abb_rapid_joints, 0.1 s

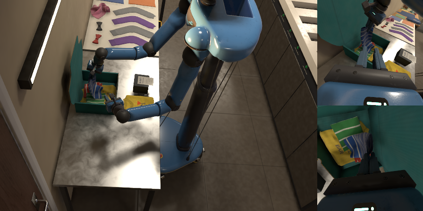R joints -23 30 74 -7 -86 112, 640 -12 206, 32 0 -95, 95 0 32, 7. L joints 28 2 101 70 -94 102, 505 201 273, 44 -83 -34, -88 -47 0, 20. Torso joints 813. Base. Camera 388 1305 1653, -11 -61 -79, -99 0 13
T_ROB_R: MoveAbsJ [-22.8,29.6,73.9,-7.4,-86.0,112.2], vmax, fine, tool0;
T_ROB_R: g_MoveTo 6.7;
T_ROB_L: MoveAbsJ [27.5,2.3,100.5,70.5,-94.1,102.3], vmax, fine, tool0;
T_ROB_L: g_MoveTo 20.1;
Set_torso [812.7];
Set_base [0.0,0.0,0.0];

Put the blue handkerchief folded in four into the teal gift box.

T_ROB_R: MoveAbsJ [-22.3,30.8,69.9,-7.6,-82.3,112.2], vmax, fine, tool0;
T_ROB_R: g_MoveTo 3.9;
Set_base [0.0,0.1,0.0];
